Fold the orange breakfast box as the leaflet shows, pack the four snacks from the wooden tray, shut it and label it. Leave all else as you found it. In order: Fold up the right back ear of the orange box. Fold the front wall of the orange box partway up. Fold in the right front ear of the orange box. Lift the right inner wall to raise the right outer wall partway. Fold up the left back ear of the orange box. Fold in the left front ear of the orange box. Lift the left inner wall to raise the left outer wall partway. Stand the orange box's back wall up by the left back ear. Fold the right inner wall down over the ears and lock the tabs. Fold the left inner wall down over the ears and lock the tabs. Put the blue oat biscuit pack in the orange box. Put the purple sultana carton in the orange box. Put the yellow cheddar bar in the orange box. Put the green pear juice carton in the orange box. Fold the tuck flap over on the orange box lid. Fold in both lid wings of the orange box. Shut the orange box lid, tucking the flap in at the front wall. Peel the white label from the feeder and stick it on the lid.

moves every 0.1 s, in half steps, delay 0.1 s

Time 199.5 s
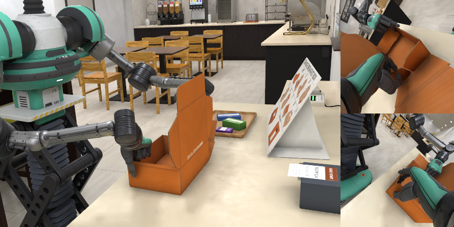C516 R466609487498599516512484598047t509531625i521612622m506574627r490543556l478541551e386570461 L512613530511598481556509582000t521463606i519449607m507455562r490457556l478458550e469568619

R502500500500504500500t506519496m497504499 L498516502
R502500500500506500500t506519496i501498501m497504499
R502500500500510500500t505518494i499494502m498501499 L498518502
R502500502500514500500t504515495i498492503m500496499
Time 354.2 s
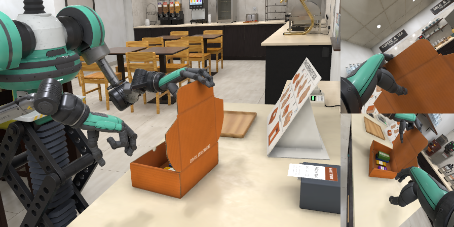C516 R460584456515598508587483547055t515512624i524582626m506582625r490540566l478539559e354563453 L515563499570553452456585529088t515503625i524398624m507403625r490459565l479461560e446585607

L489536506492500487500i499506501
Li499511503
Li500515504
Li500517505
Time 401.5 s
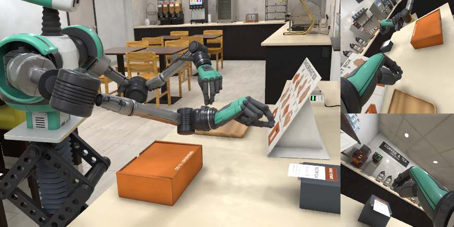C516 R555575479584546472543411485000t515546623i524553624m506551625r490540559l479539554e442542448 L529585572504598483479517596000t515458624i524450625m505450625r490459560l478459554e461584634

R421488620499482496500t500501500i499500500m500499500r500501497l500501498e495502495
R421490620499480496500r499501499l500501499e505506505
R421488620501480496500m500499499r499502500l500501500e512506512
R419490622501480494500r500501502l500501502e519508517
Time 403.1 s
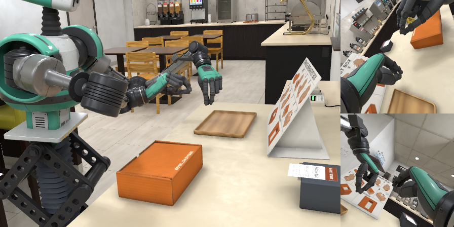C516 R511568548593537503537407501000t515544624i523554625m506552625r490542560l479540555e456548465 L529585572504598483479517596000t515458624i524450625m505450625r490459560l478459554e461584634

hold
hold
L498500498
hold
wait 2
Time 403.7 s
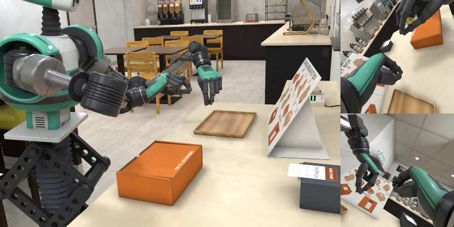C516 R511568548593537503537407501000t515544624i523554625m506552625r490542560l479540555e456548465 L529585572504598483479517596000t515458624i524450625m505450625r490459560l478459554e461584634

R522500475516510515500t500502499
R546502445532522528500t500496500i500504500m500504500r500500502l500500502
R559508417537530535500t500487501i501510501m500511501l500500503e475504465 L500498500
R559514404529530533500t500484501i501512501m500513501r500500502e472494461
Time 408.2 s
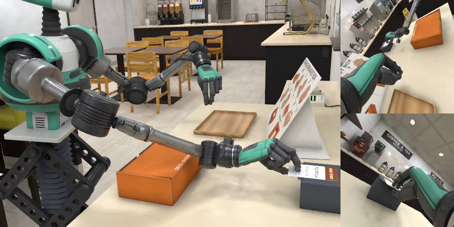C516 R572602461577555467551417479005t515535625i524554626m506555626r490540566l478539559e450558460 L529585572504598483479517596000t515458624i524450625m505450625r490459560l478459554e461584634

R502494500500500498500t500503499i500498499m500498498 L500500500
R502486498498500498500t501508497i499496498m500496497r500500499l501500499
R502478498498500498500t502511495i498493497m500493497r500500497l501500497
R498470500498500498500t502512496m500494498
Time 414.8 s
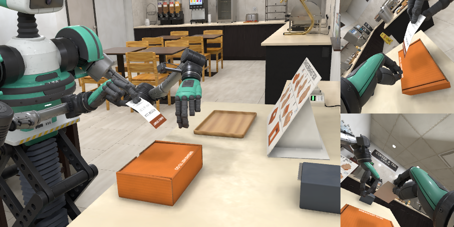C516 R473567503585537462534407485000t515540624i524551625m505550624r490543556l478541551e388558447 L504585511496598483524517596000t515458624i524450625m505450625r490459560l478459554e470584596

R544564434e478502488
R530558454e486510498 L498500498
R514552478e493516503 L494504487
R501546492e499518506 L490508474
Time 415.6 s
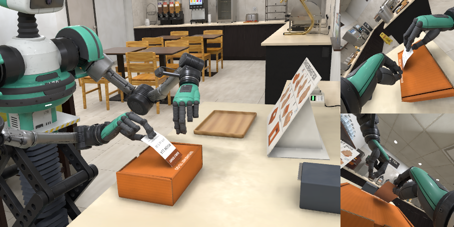C516 R480588490584541463537409484000t515540624i524551625m505550624r490543556l478541551e385562447 L501589501496599483524517596000t515458624i524450625m505450625r490459560l478459554e468585590

R487518506506500515500 L476522437
R491514505504500511500 L477526441
R495508503503500507500 L481528454
Ri499495498m500492495 L485530471
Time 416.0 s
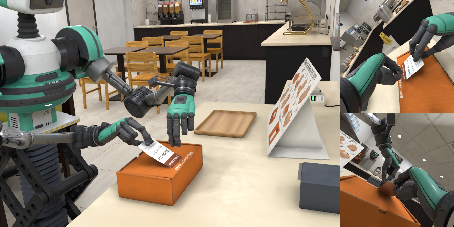C516 R477592491580549465545413480000t515540624i524551625m505550624r490543556l478541551e384562446 L496594489496599483524517596000t515458624i524450625m505450625r490459560l478459554e466585583

L490532488
R500498500 L492534499
L496532501
L495528503
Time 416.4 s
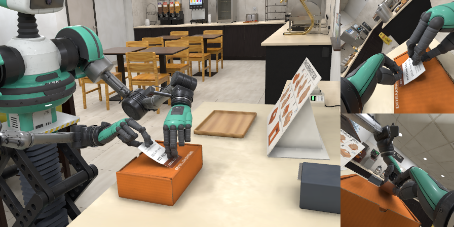C516 R477592492579550465546413480000t515539624i524551625m507550624r490543556l478541551e383562446 L494600487496598483523517596000t515458624i524449625m505450625r490459560l478459554e464588583

L498520502t500496499i499504499m500503499
Lt501492497i498506498m500506498
Lt502490496i498508497m500507497r500499498l500500498
Lr500499497l500499498
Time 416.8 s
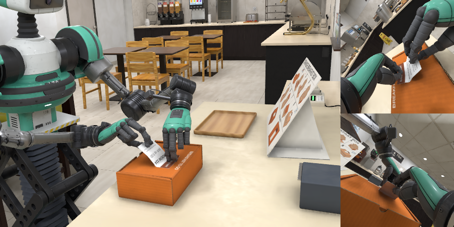C516 R477592492579550465546413480000t515539624i524550625m507550624r490543556l478541551e384562446 L494601487497598482524518596000t515455623i524449626m506450625r490459560l478459554e464588584

Ll500499498
Rt500506498i499498499m499496498 Lr500499498l500499498
Rt500501500i500499500m500499500
Rt500499500i500501500m500501500 Lr500499499
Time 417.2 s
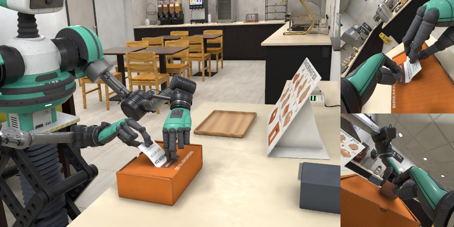C516 R477592492579550465546413480000t515539624i524551625m506550624r490543556l478541551e384562446 L494601487497598482524518596000t515455623i524450625m506450625r490457557l478458551e464588584

Rt500498500i500502500m500502500
Rt500498500i500503500m500503500
Rt500497500i500503500m500503500
Rt500491500i500510500m500511500r500499504l500500502
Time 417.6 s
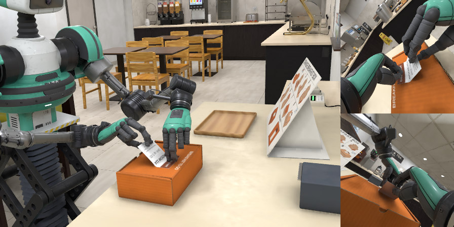C516 R477592492579550465545413480002t515536624i524553625m507553624r490543556l478541551e383562446 L494601487497598482524518596000t515455623i524450625m506450625r490457556l478458551e464588584

Rt500485500i500514501m500515501r500499503l500499503 Lr499500499
Rt500484500i500512501r500498506l501498506
Rt500488499r500499504
Rt500493499l500500503
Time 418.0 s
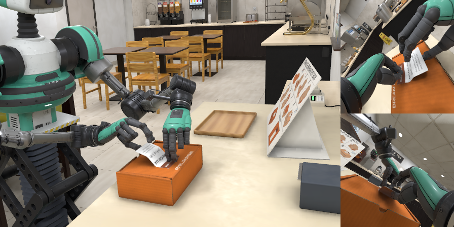C516 R477592492579550465545413480031t515521624i524567626m507567625r490541561l478540556e383562446 L494601487497598482524518596000t515455623i524450625m506450625r489457556l478458551e464588584

Ri500501500r500500502l500500502
Rt499500500r500500502
R500502498t499502501r500500502
R498504500t499504501r500500502l500500501
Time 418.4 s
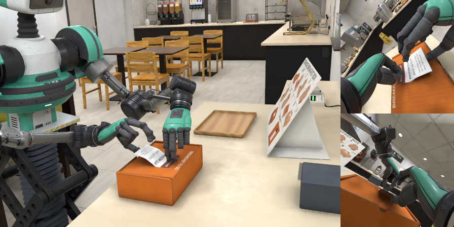C516 R477592492579550465545413480037t515517624i524568626m507568625r490541564l478539558e383562446 L494601487497598482524518596000t515455623i524450625m506450625r489457556l478458551e464588584

R498508500t499504501
R498508500t499504500l501500501
R496508499t500504500
R489506502
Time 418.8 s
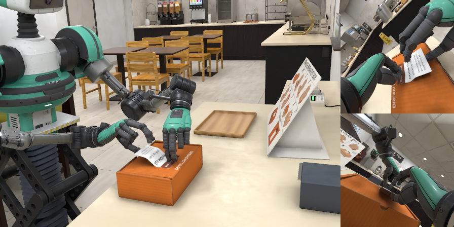C516 R477593492579550465545413480032t515522624i524568626m507568625r490541565l479539559e383563447 L494601487497598482524518596000t515455623i524450625m506450625r489457556l478458551e464588584

R483506505
R476504508
R469500513t499502499e494500499
R465496514t499502499e494500497
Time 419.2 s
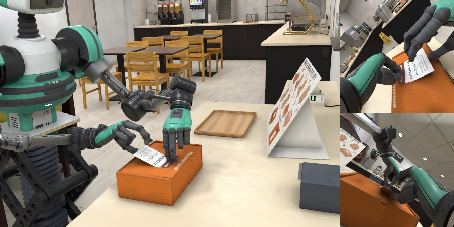C516 R473595493579550465545413480030t515523625i524568626m507568625r490541565l479539559e382564447 L494601487496598482524518595000t516454622i525449626m506451625r489457556l478458551e464588584

R467494517e492500497
R467494513501500504500e490502496
R467486513503500507500e489496494
R465482512505500509500e489496494
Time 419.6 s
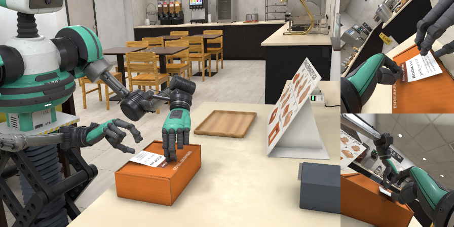C516 R466593496579551465547414479029t515525624i524568626m507568625r490541565l479539559e380564446 L494601487497598482524518595000t516454622i525449626m506451624r489457556l478458551e464588584

R467478515505500509500e491494494
R476482510503500507500
hold
hold
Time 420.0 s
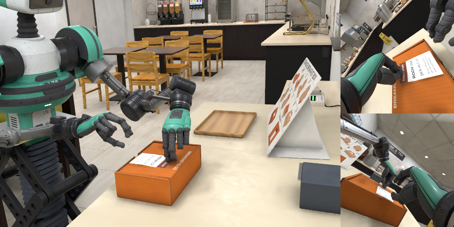C516 R460590499576556467551417477029t515525624i524568626m507568625r490541565l479539559e379563445 L494601487497598482524518595000t516454622i525449626m506451625r489457556l478458551e464588584

hold
R502500500
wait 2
R504502499
hold
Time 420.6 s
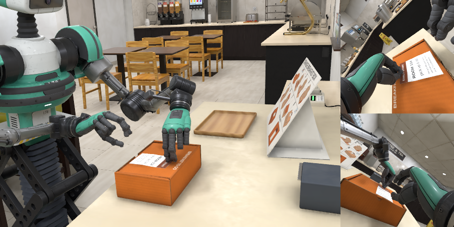C516 R460590499576556467551417477029t515525624i524568626m507568625r490541565l479539559e379563445 L494601487497598482524518595000t516454622i525449626m506451625r489457556l478458551e464588584

hold
hold
Re489514502
R502500500e469536505
Re452554510
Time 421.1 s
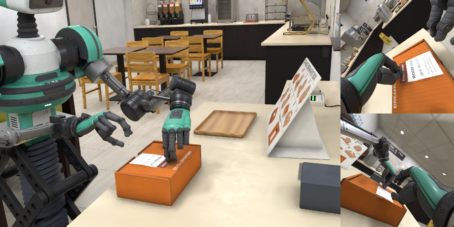C516 R460590500576556467551417477029t515525624i524568626m507568625r490541565l479539559e376566445 L494601487497598482524518595000t516454622i525449626m506451625r489457556l478458551e464588584

R500498498e445560515
Re446558519
Re447556524
R502500498e448552530
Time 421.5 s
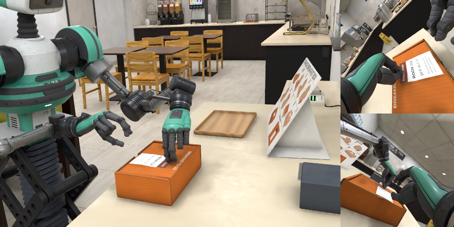C516 R460590499576556467551417478029t515525624i524568626m507568625r490541565l479539559e366578449 L494601487497598482524518595000t516454622i525449626m506451625r489457556l478458551e464588584

R502500498e448552534
R503500496500502498500e449550538
Re450548542
R502500498e452546547
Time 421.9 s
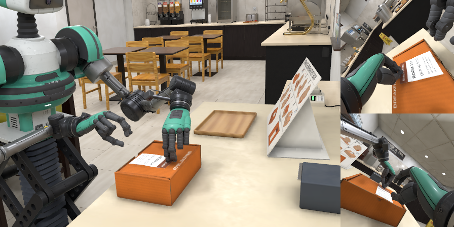C516 R460590499576556466551417477029t515525624i524568626m507568625r490541565l479539559e356588456 L494601487497598482524518595000t516454622i525449626m506451625r489457556l478458551e464588584

R502500498e451544551
Re452544555
Re453540561
R502500498e454538567
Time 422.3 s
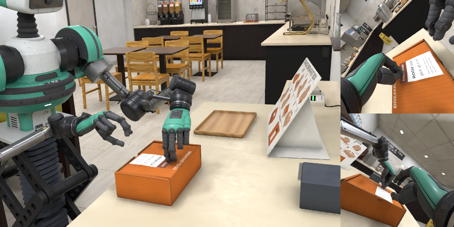C516 R460590499576556467551417477029t515525624i524568626m507568625r490541565l479539559e346596467 L494601487497598482524518595000t516454622i525449626m506451625r489457556l478458551e464588584

Re455534572
R500500498e456532578
R501500496e459528584
R503500496500502500500e463524589
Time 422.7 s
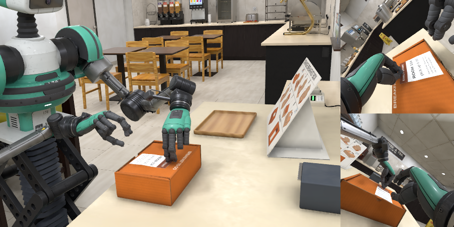C516 R460590499576556467551417478029t515525624i524568626m507568625r490541565l479539559e337603482 L494601487497598482524518595000t516454622i525449626m506451625r489457556l478458551e464588584

Re468518594
R502500486500496502500e472510570 L502510502
R504496452500482510500e480488476 L500498502
R505488420503468519500e491456371 L498484502
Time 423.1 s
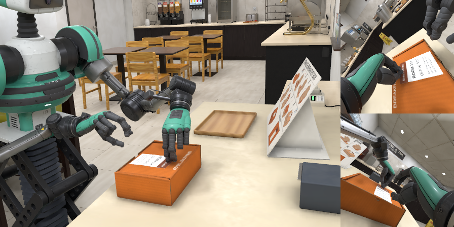C516 R460590496576558470554419480029t515525624i524568626m507568625r490541565l479539559e332605493 L493601487496598483524518596000t516454622i525449626m506451625r489457556l478458551e464588584

R506478402502458523500e497410303 L489474504
R505480399502456525500e494366296 L481474507i497507497m500505497
R503480411502460527500 L476482510
R500482429500470524500 L478490512
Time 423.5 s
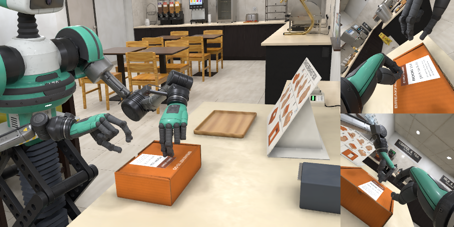C516 R462586477571570491570429497029t515525624i524568626m507568625r490541566l479539559e331582455 L490597488497598483524517596000t516455623i524449626m506451625r489457556l478458551e464588585

R499486443500474524500 L480498513
R501490447500476522500 L480502511
R501490443498476522500 L480504509t500493498i498506498m499504498r500499499l500500499
R501490447498478522500 L485506506t500501500i500502499m499500500
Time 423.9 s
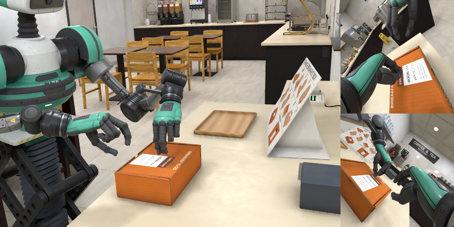C516 R461583466560580501580441510029t515525624i524568626m507568625r490541566l479539559e332557441 L486597490497598483523517596000t516455623i524449626m506451625r489457556l478458551e462590587

R500486451498480522500 L491508503t500501500r500501501l501501501
R499488455499482520500 L496510501r500502503l501501503
R499488457497482520500 L498512502r500502504l501501503
R501488460497480520500 L498512502l501501503
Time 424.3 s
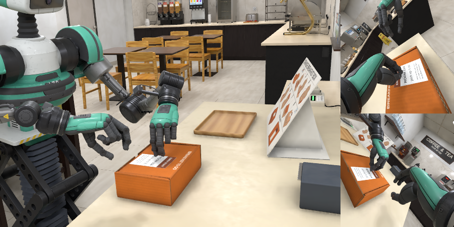C516 R461581456548588506585452521029t515525624i524568626m507568625r490541566l479539559e334548438 L485599491496598483524517596000t516456623i525449625m505451625r490458558l478459553e462591588

R501486456496478522500 L496512501r500500502
R502482440497472528500 L498514502
R501480431497468532500 L498512502
R500482449496476524500 L500498502m500499500
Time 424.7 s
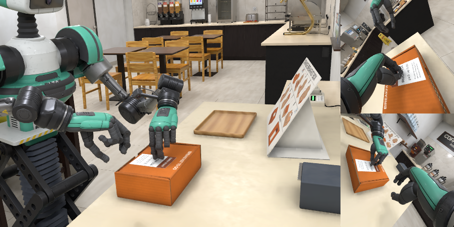C516 R460578445529595511587469537029t515525624i524568626m507568625r490541566l479539559e344549437 L484601491496598483524517596000t516456623i525449625m505451625r490458560l479460554e461592589

R500492474498488514500 L496480501m500499500
L483472507m500500499
L469474513m500501500
L461488518
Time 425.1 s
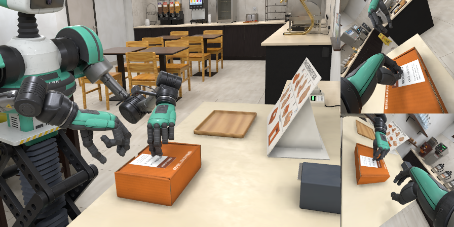C516 R460577441523597512587474542029t515525624i524568626m507568625r490541566l479539559e348550436 L482597492497598483524517596000t516456623i525449625m505450625r490458560l479460554e461592590

L462502518
R500500500 L474520512
L487528506
L496524501
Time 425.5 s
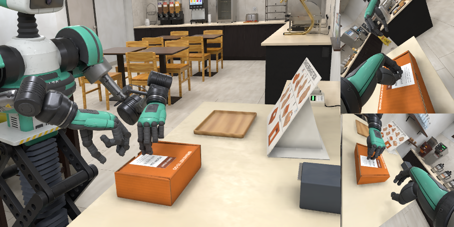C516 R460577441523597512587474542029t515525624i524568626m507568625r490541566l479539559e348549436 L476600495496598483524517596000t516456623i525449625m505451625r490458560l479460554e458595593

hold
L500490500
L500472500
L500460500
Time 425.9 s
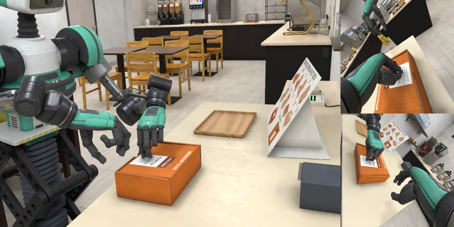C516 R460577441523597512587474542029t515525624i524568626m507568625r490541566l479539559e348549436 L476599495496598483524517596000t516456623i525449625m505451625r490458560l479460554e458595593

L500462500
L500476500
hold
hold
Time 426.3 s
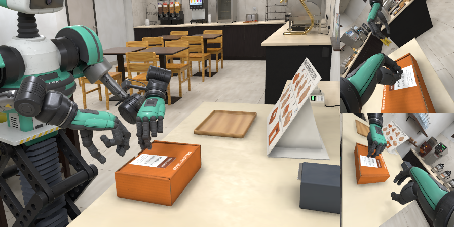C516 R460577441523597512587474542029t515525624i524568626m507568625r490541566l479539559e348549436 L476594495496598483524517596000t516456623i525449625m505451625r490458560l479460554e460593592

hold
hold
hold
R498498500
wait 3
L487506504500504500500
L475516506500508500500
L472526508500508500500
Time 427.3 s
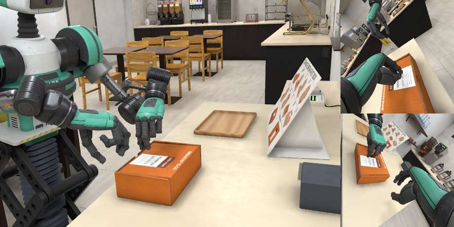C516 R460577441523597512587474542029t515525624i524568626m507568625r490541566l479539559e348549436 L474595495496598483526517595000t516456623i525449625m505451625r490458560l479460554e459594593

L481530505500506500500e480514509
L489530502i499501500
L496526501
L500510500t500500499
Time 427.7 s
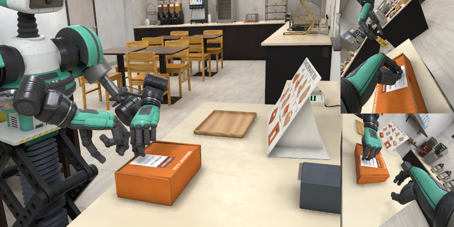C516 R460577441523597512587474542029t515525624i524568626m507568625r490541566l479539559e348549436 L471601496495598483529517594000t516456623i524448626m505451625r490458560l479460554e456596594

L502492500
L507476497i500502499
L515470492
L534474481
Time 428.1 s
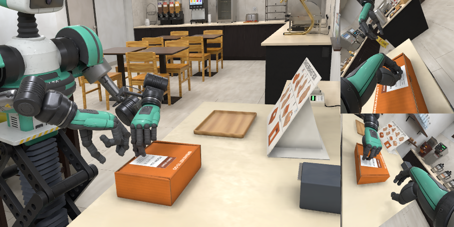C516 R460577441523597512587474542029t515525624i524568626m507568625r490541566l479539559e348549436 L472598495496598483528517594000t516457622i525449625m505451625r490458560l479460554e458595593

L549486474t500499500
R500500500 L560494470
L560500472
L549508476500500500500
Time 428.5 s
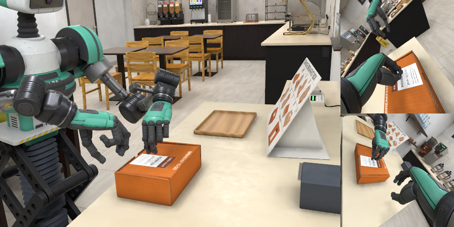C516 R460577441523597512587474542029t515525624i524568626m507568625r490541566l479539559e348549436 L483596489495599484529517594000t516457622i525449625m505451625r490458560l479460554e462590586

L533518483i499502499m501501499
L517526493
L507528497
L502522500i499502500
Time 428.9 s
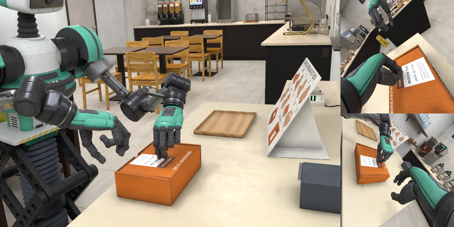C516 R460577441523597512587474542029t515525624i524568626m507568625r490541566l479539559e348549436 L488601487495599484529517594000t516457623i524449625m506451625r490458560l479460554e463589584

L500512500
Lt500497500i499504499l500500501
Lt500492498i498506498m499504498l500499500
Lt501489496i498507497m499506497r500500498l500499498
Lr500499497
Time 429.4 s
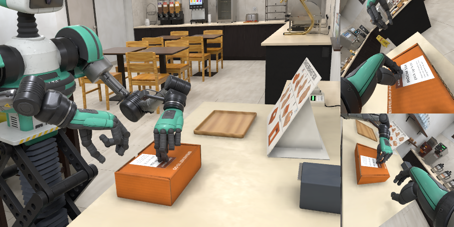C516 R460577441523597512587474542029t515525624i524568626m507568625r490541566l479539559e348549436 L488601487495598483529517594000t516455623i524449626m506451624r490458560l478459554e463589585

Li497507497l500499498
Rt500494501i500506500m500506500 L500504500t500495498i498503498m500500499r500500499l500500499
Rt500489501i500512500m500512500 L500496500t499515503i501487502m501482503r500500502l501501502
Rt500484500i500516500m500516500 L500484500t499536504i501465502m501462503r500502507
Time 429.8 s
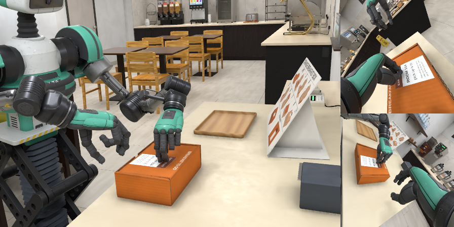C516 R460577441523597512587474542040t515519625i524574626m507574625r490541566l479539559e348549436 L488601487495599483529517594000t516456622i524446626m506447625r490458558l478459553e463589585

Rt500483500i500517500m500517500 L498470502t500540503i500463500m501460501r500501504l501502506
Rt500485500i500514500m500514500 L500462512500496500500t500540498i499477498r500500502
L505454529498492500500t500520497i499488497m500488498r500500502l500500504
L513456557498486500500t499507499i499494499l500500502
